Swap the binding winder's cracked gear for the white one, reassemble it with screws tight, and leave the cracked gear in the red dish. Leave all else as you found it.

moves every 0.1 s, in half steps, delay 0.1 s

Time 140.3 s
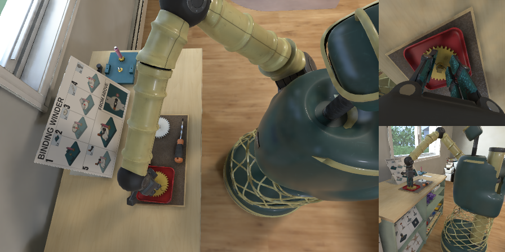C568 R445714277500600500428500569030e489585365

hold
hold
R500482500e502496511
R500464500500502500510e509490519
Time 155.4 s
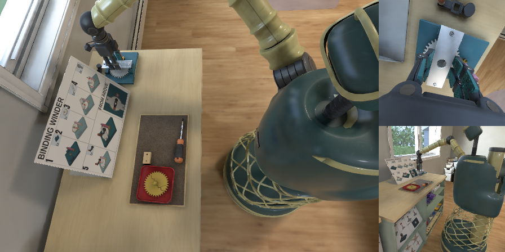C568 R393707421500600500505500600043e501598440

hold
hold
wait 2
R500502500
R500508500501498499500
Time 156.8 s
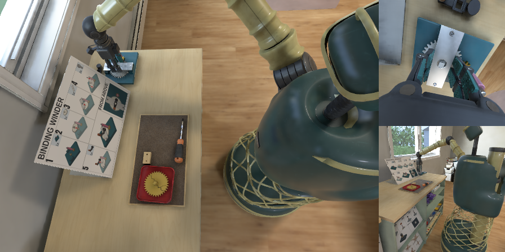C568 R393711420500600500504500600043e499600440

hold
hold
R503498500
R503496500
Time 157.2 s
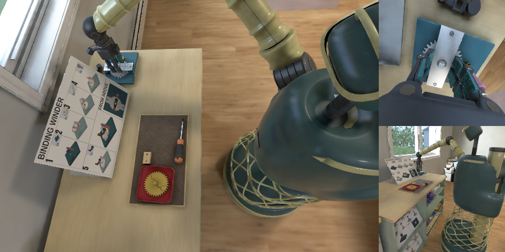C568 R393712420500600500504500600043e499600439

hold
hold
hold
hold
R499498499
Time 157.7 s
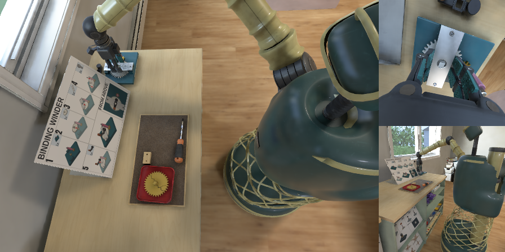C568 R393711420500600500504500600043e500600440

R500498497500498500500
hold
R503498500
hold
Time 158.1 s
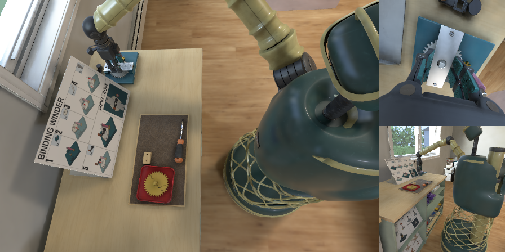C568 R393711420500600500503500600043e500600440

R501498501500502500500
R500498500
R499498499500502500500
hold
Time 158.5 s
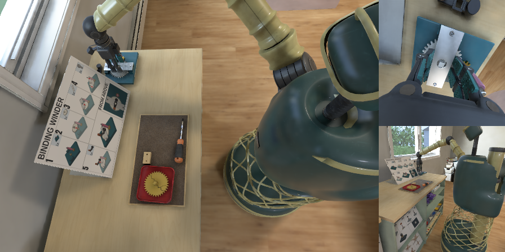C568 R393711421500600500504500600043e500600440

hold
R501498499
hold
R501498499500498500500
R500500497
hold
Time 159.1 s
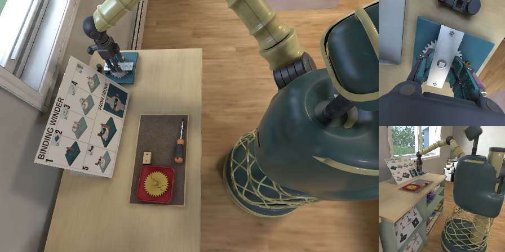C568 R393711420500600500504500600043e500600440

R500500500
R501498501
hold
hold
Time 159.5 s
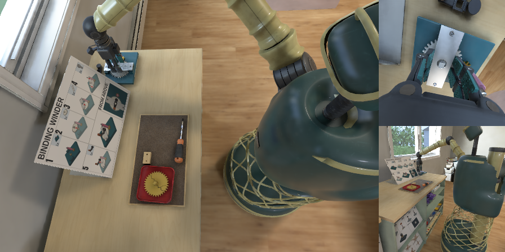C568 R393711420500600500504500600043e500600440

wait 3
R500500497
hold
hold
R500498500
hold
R500500500
R500502500500502500500
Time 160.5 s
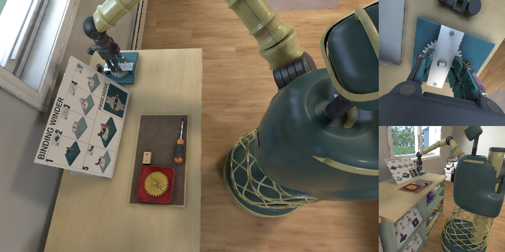C568 R393712420500600500504500600043e500600440

R499504499
R499504499
R500504500
hold
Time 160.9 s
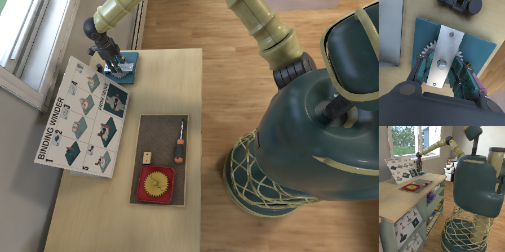C568 R393713420500600500505500600044e499600439

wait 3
R500498497
hold
hold
R500500500
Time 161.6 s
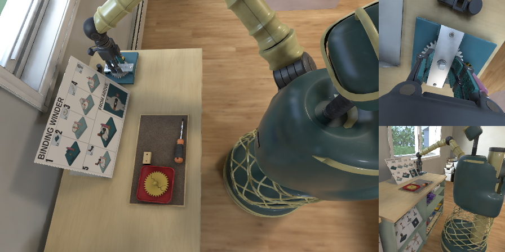C568 R393713420500600500505500600043e499600439

R501504501
hold
R500502497
hold
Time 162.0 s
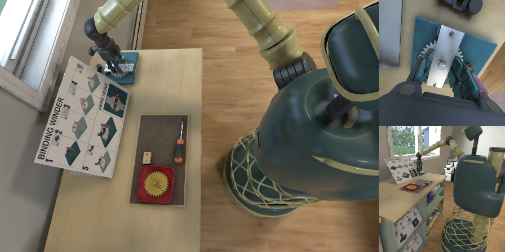C568 R393714420500600500505500600044e499600439

R500500500
R500500500
R500502500500500500514
R500502497500500500512e498506504
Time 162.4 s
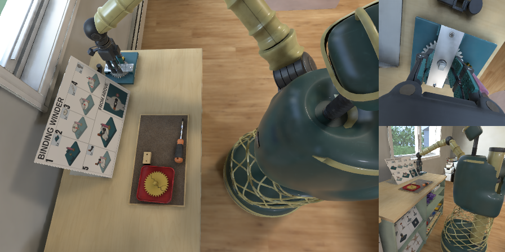C568 R393714420500600500505500600043e499600439

hold
R500498500
R501498501
hold
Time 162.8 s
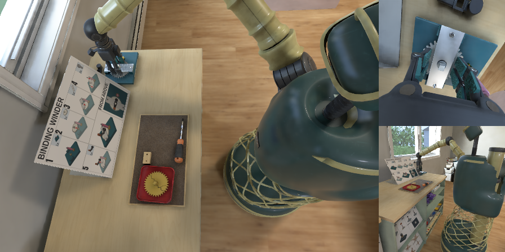C568 R393714420500600500505500600056e499601440

hold
hold
R500482497
R501460499
R501430499
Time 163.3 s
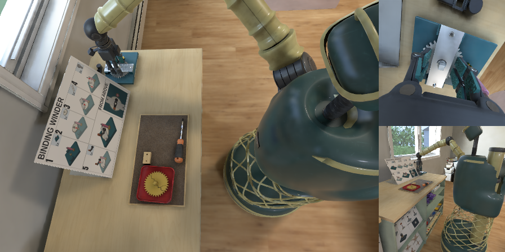C568 R393713420500600500505500600056e499601440

R503410497501500499494e524472497
R505416490500498497500
R511436482500494494500
R526466463500488492500
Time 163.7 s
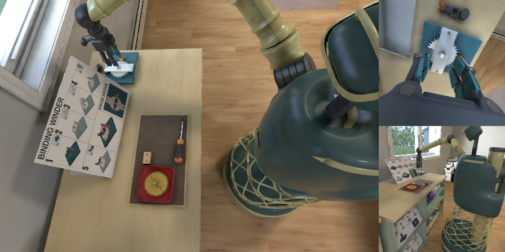C568 R394696420500600500504500600050e504595439

R543488441501482486500
R558498419502474479500
R570498402504468475500e490484466
R578498393507460469500e483484455
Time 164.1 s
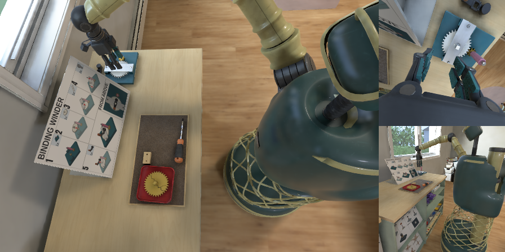C568 R402691408510599501490500600050e505590434

R581500393510454466500e474484440
R577502391511452465500e469484425
R577500391514452465500e468484415
R578498393518450467500e468484404
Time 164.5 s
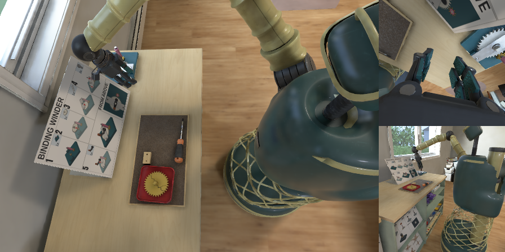C568 R417691388528595513462499593050e501586422

R579500391522450468500e473484394
R578500390525452471500e475484384
R577500391528452474500e481484376
R575498393528450477500e488486369
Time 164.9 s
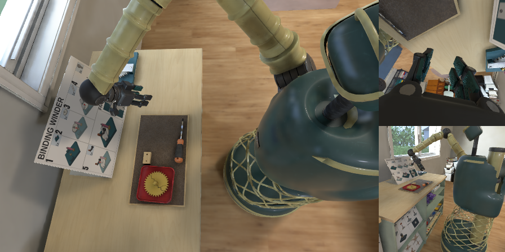C568 R436691361540581543427499569050e496582399

R575498393531452480500e495490365
R575498393533454483500e504494360
R576500394533454486500e513496358
R573500397529460490500e520498365
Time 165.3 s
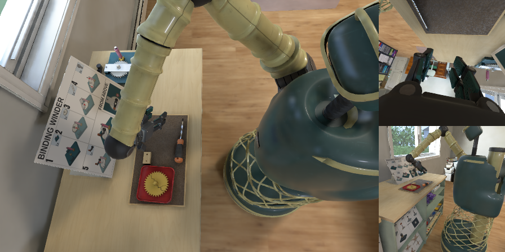C568 R453690338528562573407499537050e495579370

R569498404524466494500e525502376
R556504419520474495500e522508398
R544512438516482496500e512516424
R526530463510490499500e485530460
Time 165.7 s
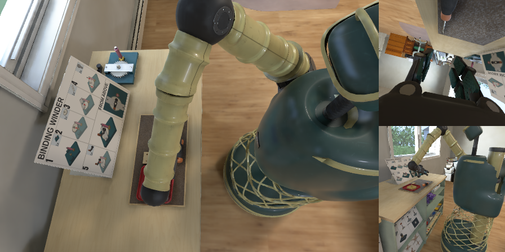C568 R468690316509545589400499510050e500579342

R513548482503494500500e471536478
R503558494500498500500e470536479
R501558499e458542493
R500546500e462538503
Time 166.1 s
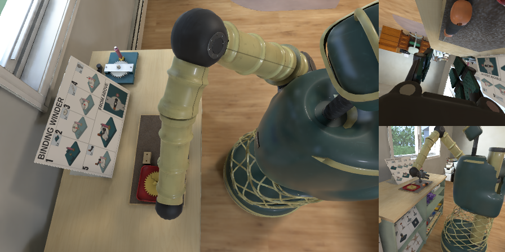C568 R471700311503540591400500504050e496586335

R499530501
R500510500
hold
hold
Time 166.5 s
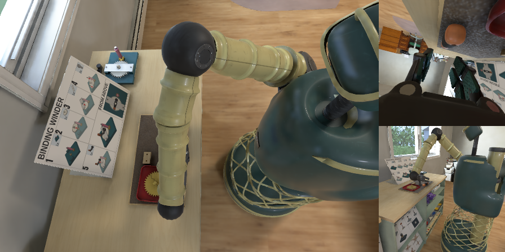C568 R472707311504540591400499504050e491592334

hold
R500500500
hold
R500502503
hold
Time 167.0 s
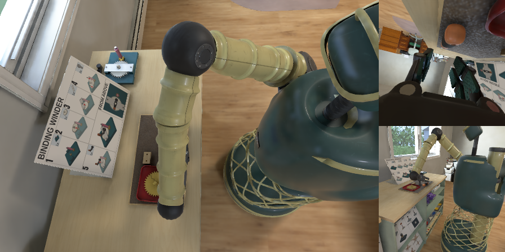C568 R471707311504541591400499504050e491592334

R500500500
hold
hold
R499508499501504499500
R494520497501506499500
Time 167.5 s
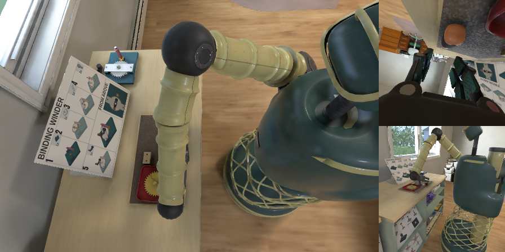C568 R471707311504541591400500505050e491592334

R494534497
R499542499499502499500
R503536500e482526492
R500524500e486518497
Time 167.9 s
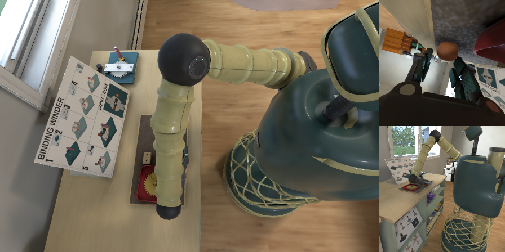C568 R471715311507540591400501508050e488597332

R500512500e494508497
Re499502499
hold
R500500500500500500460
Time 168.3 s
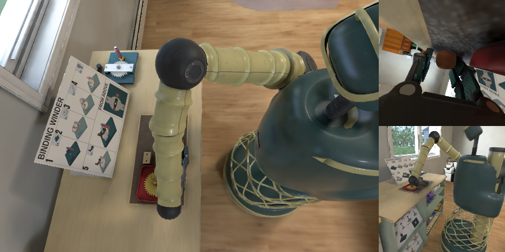C568 R471717311507540591400501507050e486599331

R500500500500500500460
R500498500500500500460
R500498500500500500490
R500500500500500500490
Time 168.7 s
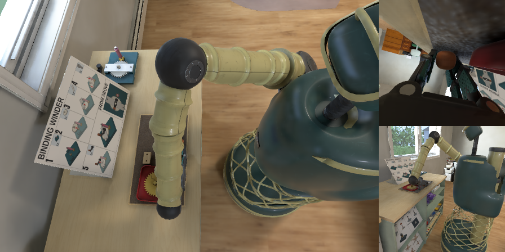C568 R471717311507540591400501507033e486599331

R500500500500500500490
hold
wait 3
R500482500
R501460499
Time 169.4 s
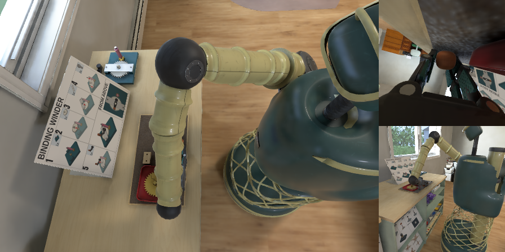C568 R470717311507541591400501507033e486599331

R503434500e523460525
R500416503499500501500e531450537
R491422511493500501500e528448553
R485434522484500501500e526448569
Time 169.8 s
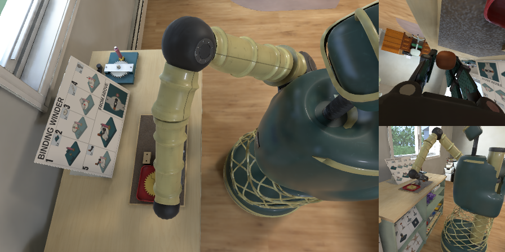C568 R470702311506542590400500507033e491591336

R474442540472500502500e533438595
R467440555462500503500e537436629
R462442568459498503500e554434632
R462448573460494501500e558444634
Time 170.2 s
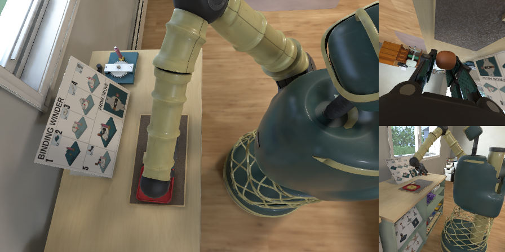C568 R464688321506563578400501507033e498578358

R463450572462492503500
R463456578463490501500
R464460585465488500500
R464460588463486499500
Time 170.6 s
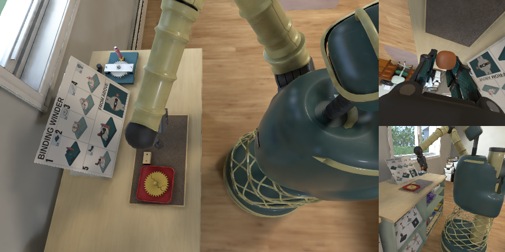C568 R456678338501583556400501500033e508570390

R457456607456480497500e583502658
R448456630449474495500e613490638
R445458635447470492500e606500620
R437466635449468489500e574522606
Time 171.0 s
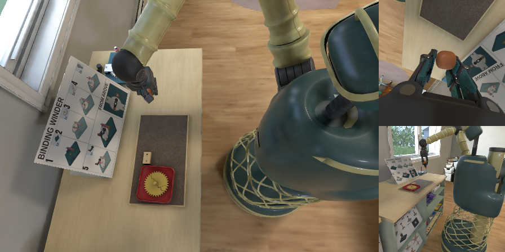C568 R445669363497597523402501483033e525570425

R431476629457468488500e528560613
R432482618461470487500e491590614
R426490615464470484500e468590586
R413496615465468483500e443584556
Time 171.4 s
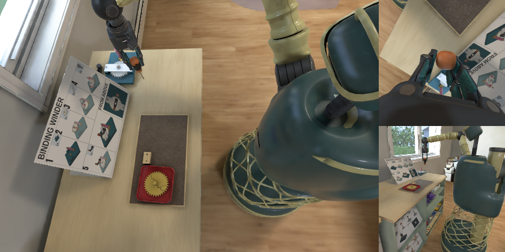C568 R432664388504600492407501462033e533583451

R409498608472468485500e427576527
R414502590485470489500e422560501
R428502569495474494500e428542484
R443500547499480499500e444526478
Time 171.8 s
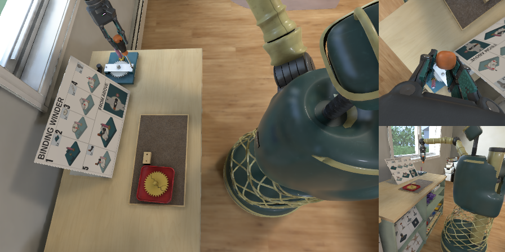C568 R412664414520594473420500440033e519600458

R458506531501486499500
R471520519503490500500
R483530508503494500500
R493526501
